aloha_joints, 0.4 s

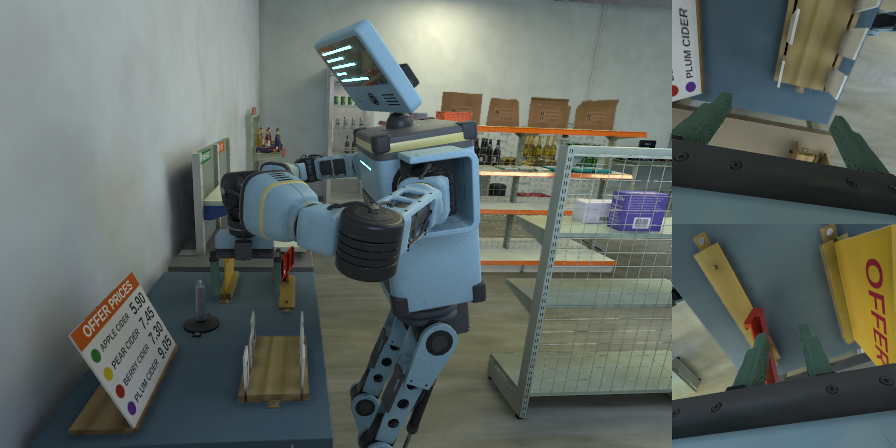R joints 84 50 -83 115 -103 89 165, 405 -223 166, 2 0 -100, 98 -17 2, 34. L joints 92 62 -77 116 89 -96 -38, 401 306 250, -1 0 -100, -100 2 1, 110. Torso joints 505. Base. Camera 313 1137 619, -11 -96 -26, -99 10 4
[1.598, 1.087, -1.342, 2.025, 1.550, -1.684, -0.657, 1.00, 1.473, 0.873, -1.453, 2.011, -1.795, 1.551, 2.875, 0.31, 0.505, 0.000, 0.000, 0.000]

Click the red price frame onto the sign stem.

[1.596, 1.085, -1.344, 2.023, 1.549, -1.683, -0.658, 1.00, 1.427, 1.164, -1.473, 2.193, -1.803, 1.480, 2.850, 0.31, 0.505, 0.000, 0.000, 0.000]
